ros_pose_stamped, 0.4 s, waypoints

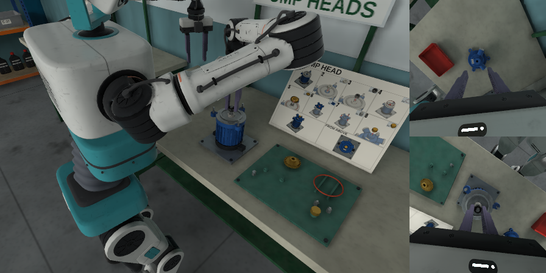R 439 -95 166, 0 0 -100, -48 88 0, 22. L 530 233 216, 0 0 -100, 93 -36 0, 60. Base. Camera -101 -614 625, 49 61 -63, 78 -62 1
right_pose: {position: {x: 0.4395, y: -0.0946, z: 0.1656}, orientation: {x: -0.247, y: 0.969, z: 0.001, w: 0.002}}
right_gripper: {position: 0.0216}
left_pose: {position: {x: 0.5301, y: 0.2327, z: 0.2163}, orientation: {x: 0.826, y: 0.564, z: 0.001, w: 0.000}}
left_gripper: {position: 0.0598}
base: {forward: 0.0000, left: 0.0000, turn_left: 0.000}

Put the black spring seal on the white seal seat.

right_pose: {position: {x: 0.4395, y: -0.0947, z: 0.1548}, orientation: {x: -0.248, y: 0.969, z: 0.001, w: 0.003}}
right_gripper: {position: 0.0000}
left_pose: {position: {x: 0.5301, y: 0.2327, z: 0.2164}, orientation: {x: 0.826, y: 0.564, z: 0.001, w: 0.000}}
base: {forward: -0.0001, left: 0.0000, turn_left: 0.000}
